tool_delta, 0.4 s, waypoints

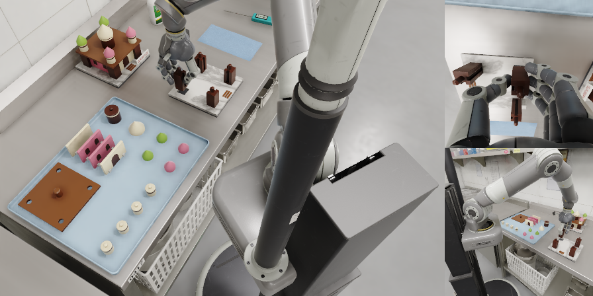R -132 935 932, 0 100 -1, -88 0 47, 27, tips 0 -24 176, 30 20 177, 0 26 179, -30 20 177. Base. Camera 1031, 1 83 56, 100 -1 0

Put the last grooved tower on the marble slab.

R493501504500499500485t500506498i500500500m500491497r500500500 B500500500
